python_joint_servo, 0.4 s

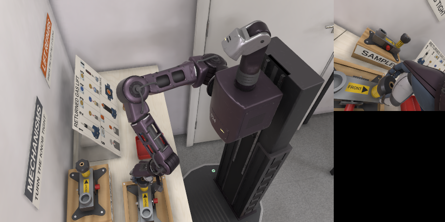R joints 103 -1 -131 112 69 -81 158, 423 -4 127, 0 0 -100, 76 -65 0, 42, tips 9 8 104, 20 62 105, 3 64 106, -8 36 47, -18 35 43. Torso joints 682. Base. Camera 541 494 1190, -25 -57 -78, -91 41 -1
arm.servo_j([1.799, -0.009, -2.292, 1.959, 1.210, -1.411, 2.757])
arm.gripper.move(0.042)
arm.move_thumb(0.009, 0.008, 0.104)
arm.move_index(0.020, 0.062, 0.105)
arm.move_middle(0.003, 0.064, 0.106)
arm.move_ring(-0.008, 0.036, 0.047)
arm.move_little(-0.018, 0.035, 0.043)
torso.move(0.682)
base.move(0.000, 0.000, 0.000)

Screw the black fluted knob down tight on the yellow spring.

arm.servo_j([1.810, -0.095, -2.305, 1.789, 1.515, -1.422, 2.930])
arm.gripper.move(0.027)
arm.move_thumb(0.018, 0.056, 0.086)
arm.move_index(0.017, 0.038, 0.097)
arm.move_middle(0.004, 0.039, 0.095)
